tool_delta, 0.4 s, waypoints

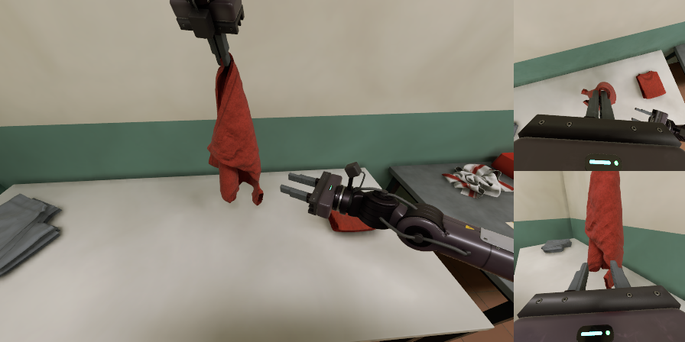R 86 356 383, -84 12 53, 52 -7 85, 40. L -74 79 486, 10 85 52, 96 5 -26, 3. Base. Head 3 39. Camera 659, 0 63 77, 100 0 0

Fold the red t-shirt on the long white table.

R497491496489500503500 L506506503502498477498 B500500500 E499501
